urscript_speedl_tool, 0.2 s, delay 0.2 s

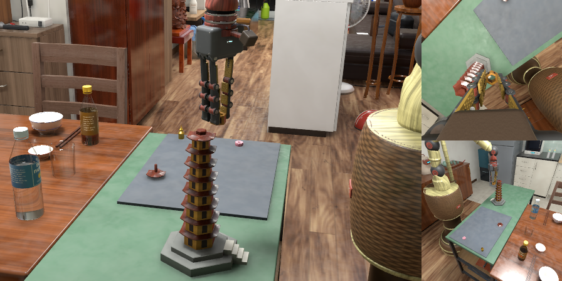R 23 351 1067, 0 100 1, 72 0 70, 29. Base. Camera 649, 1 37 93, 100 -2 0

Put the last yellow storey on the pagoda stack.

speedl(in_tool([-0.053, -0.150, -0.049, 0.02, 0.00, -0.11]), a=5)
rq_move(214)
set_base([0.000, 0.000, 0.00])
